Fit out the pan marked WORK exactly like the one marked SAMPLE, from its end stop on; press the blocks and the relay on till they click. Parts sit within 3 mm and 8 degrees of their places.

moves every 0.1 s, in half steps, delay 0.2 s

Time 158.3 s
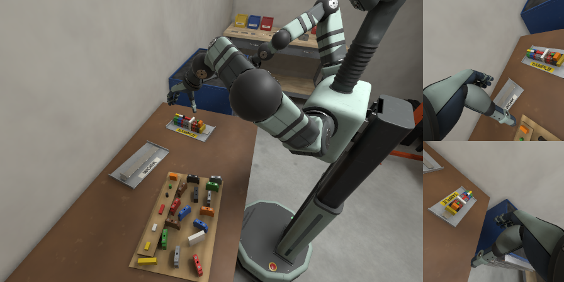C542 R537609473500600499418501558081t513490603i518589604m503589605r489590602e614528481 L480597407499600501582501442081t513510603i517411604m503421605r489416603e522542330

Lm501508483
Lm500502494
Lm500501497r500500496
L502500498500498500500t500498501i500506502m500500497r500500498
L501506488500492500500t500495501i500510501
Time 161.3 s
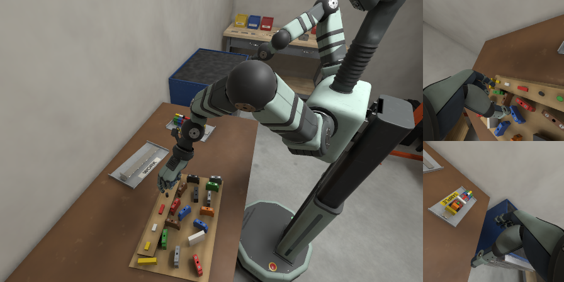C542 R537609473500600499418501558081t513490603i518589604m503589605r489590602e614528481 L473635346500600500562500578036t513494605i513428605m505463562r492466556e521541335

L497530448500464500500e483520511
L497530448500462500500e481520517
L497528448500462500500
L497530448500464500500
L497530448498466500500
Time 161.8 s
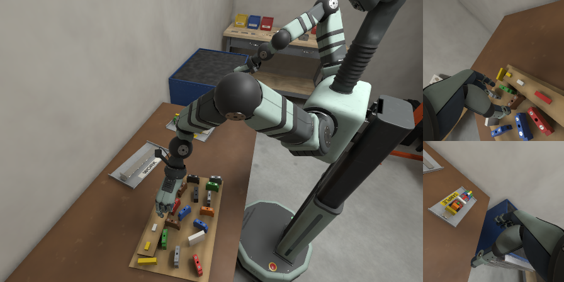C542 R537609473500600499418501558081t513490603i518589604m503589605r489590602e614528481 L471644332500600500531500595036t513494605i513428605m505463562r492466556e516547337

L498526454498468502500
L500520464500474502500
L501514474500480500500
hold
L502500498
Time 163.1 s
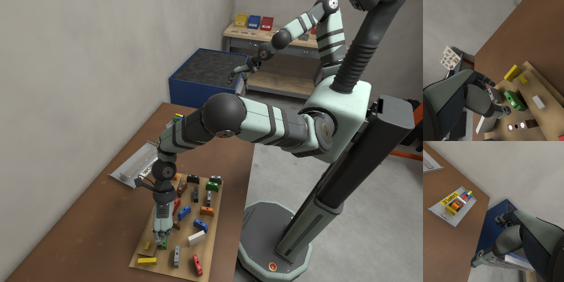C542 R537609473500600499418501558081t513490603i518589604m503589605r489590602e614528481 L470653317500600500496500600036t513494605i513428605m505463562r492466556e510557335

hold
L502500500t500501500
L502512500500498500500t500498500i500502500
L504524502500496500500t500494500i500507500r500500499
L504534504500496500500t500501500i500501500r500500499
L504536502t500501500i500501500r500500501
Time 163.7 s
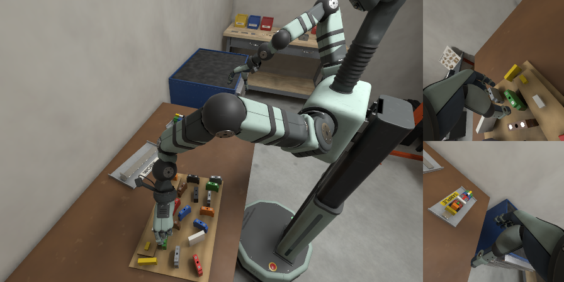C542 R537609473500600499418501558081t513490603i518589604m503589605r489590602e614528481 L470654318500600500496500600036t513494605i513428605m505463562r492466556e510557336

L504532500500498502500t500501500i500498500r500500501
L504524500
L504512500
hold
hold
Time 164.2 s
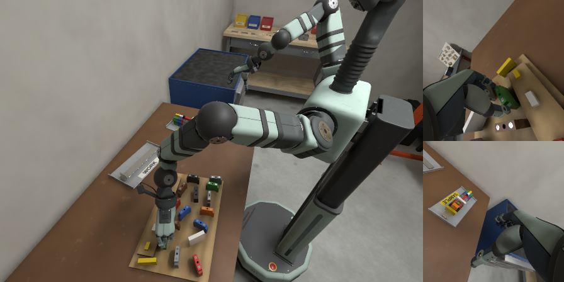C542 R537609473500600499418501558081t513490603i518589604m503589605r489590602e614528481 L470663318500600500493500600033t513492605i513430606m505463562r492466556e507563337

Li500501500
Lt500496500i500504500
hold
Lt500496500i500505500
Lt500496500i500505500
Lt500496500i500505500
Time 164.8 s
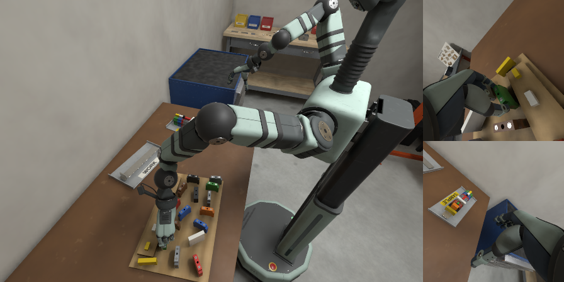C542 R537609473500600499418501558081t513490603i518589604m503589605r489590602e614528481 L470664318500600500493500600028t513489605i513433606m505463562r492466556e507564337

L502494502t500500499i500501500
L502476502t500495499i500506499m500500499r500500499
L502452502t500490499i501511498m500500497r500500497
L497428510t500487498i501513497
L491418518500502500500t501487498m500500497
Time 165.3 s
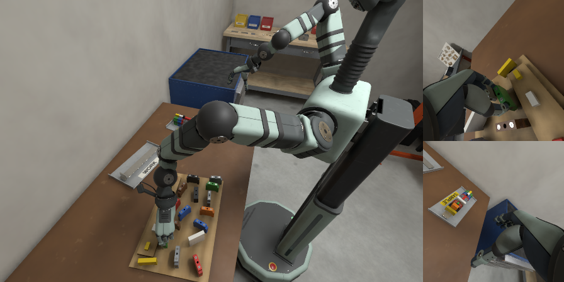C542 R537609473500600499418501558081t513490603i518589604m503589605r489590602e614528481 L470660318500600500493500600025t513488604i513437605m505463562r492466555e507562337

L487438523500516500500t501486498i501513498m500500497r500500498
L483470525500530500500r500500498
L478490531500538500500m500500497r500500498
L472494540500538500500
L472494544500536500500i502514497m500500498r500500498
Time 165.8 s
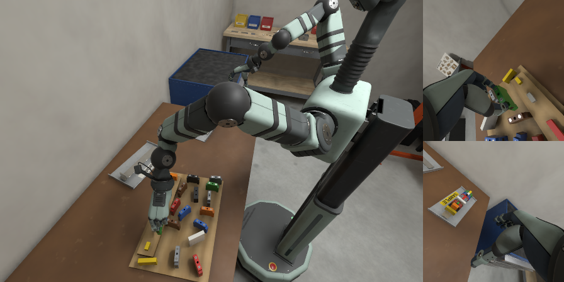C542 R537609473500600499418501558081t513490603i518589604m503589605r489590602e614528481 L466646323500600500508500600024t513487604i512437605m505463557r492466552e512552338

L472494544500536500500m500500498r500500498
L470494544500538500500
L470494542500538502500m500499498r500499498
L470494542500536502500
L470496542500536500500
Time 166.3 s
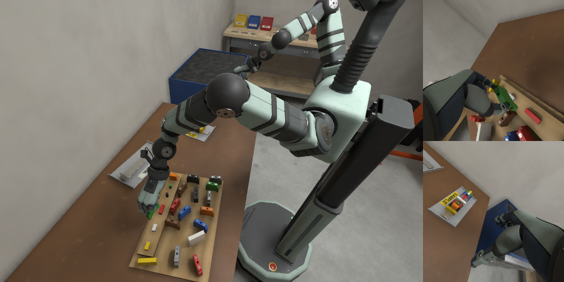C542 R537609473500600499418501558081t513490603i518589604m503589605r489590602e614528481 L458645335500600500542500591024t513487604i512438605m505463554r492466549e512550343

L470496544500538500500
L472498544500538500500r500499499
L472500542500536502500e494508502
L472500542502536502500e494508502
L470500542502536500500e494508506
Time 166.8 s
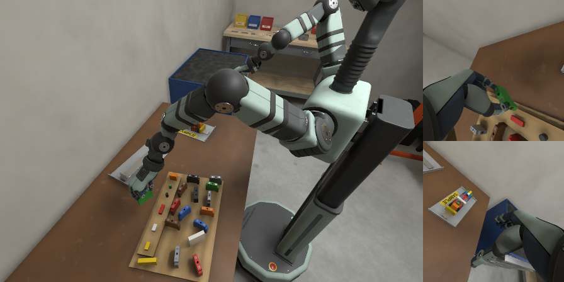C542 R537609473500600499418501558081t513490603i518589604m503589605r489590602e614528481 L449645346500600499571501571025t513487604i512438605m505462553r492465547e512549347

L470500542500536500500
L470504544500538500500
L472504544500538500500
L472504542500536502500
L472506542502536502500
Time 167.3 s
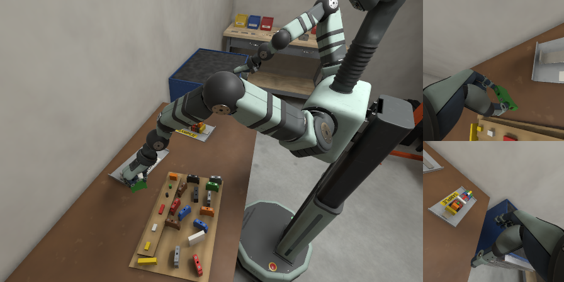C542 R537609473500600499418501558081t513490603i518589604m503589605r489590602e614528481 L440646358500600499591500542025t513487604i512438605m505462553r492464547e510551348

L470508542502538500500
L470508542500538500500
L470508544500536502500
L472510544502536502500
L472510544500538500500
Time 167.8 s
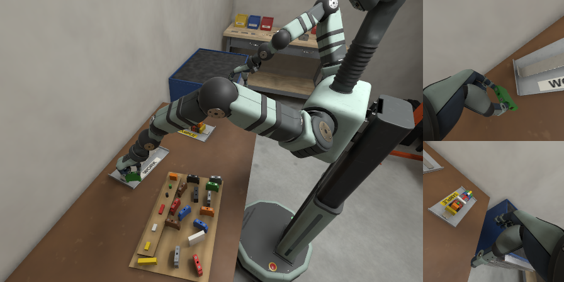C542 R537609473500600499418501558081t513490603i518589604m503589605r489590602e614528481 L431649369500600499600500509025t513487604i512438605m505462553r492464547e508556350

L472510542500538500500
L470510544502536500500
L472510542502536500500
L476510535500536502500
L482510531500534502500
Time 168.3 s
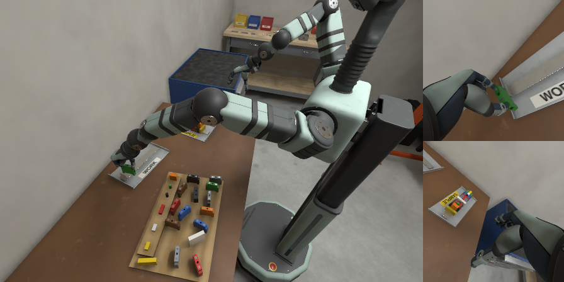C542 R537609473500600499418501558081t513490603i518589604m503589605r489590602e614528481 L422652381500600500597500474025t513487604i512438605m505462553r492464547e504564355

L487518525500522500500
L491526516
L496518508502502502500
L502504502
L504498500
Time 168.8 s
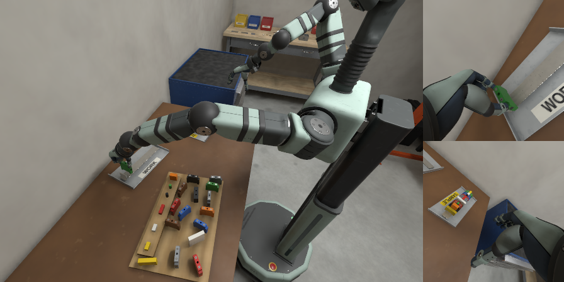C542 R537609473500600499418501558081t513490603i518589604m503589605r489590602e614528481 L417658388500600500589500455025t513487604i512438605m505462553r492464547e501576359

hold
hold
L502502494502500498500
L499504488506500496500
L497506484508498496500
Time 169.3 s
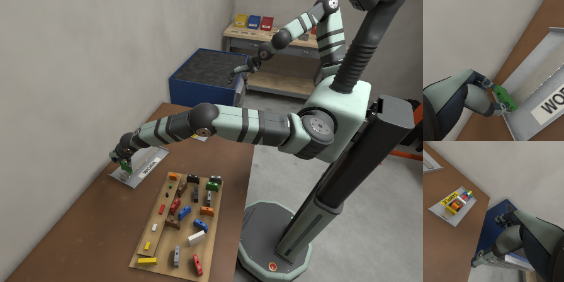C542 R537608473500600499418501558081t513490603i518589604m503589605r489590602e614528481 L417658388499600501589501455025t513487604i512438605m505462553r492464547e501577359

L497506484508498496500
L497506486508498498500
L499506490508500498500
L502508492
L502508494
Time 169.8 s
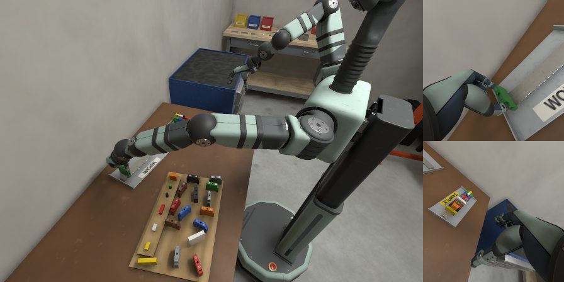C542 R537609473500600499418501558081t513490603i518589604m503589605r489590602e614528481 L415661384503600508590501456025t513487604i512438605m505462553r492464547e500583356

L504510498
L506510500
L506508502
L506508500
L506508500
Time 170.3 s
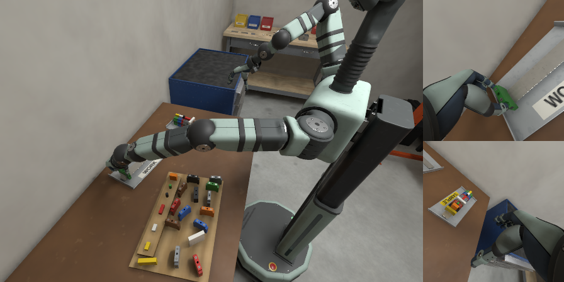C542 R537609473500600499418501558081t513490603i518589604m503589605r489590602e614528481 L415664383503600509590501456025t513487604i512438605m505462553r492464547e500588355

hold
L506508500
hold
Lt500490498i501510498
L506502500t500496500i500503500
L506498500t500501500i500499500
hold
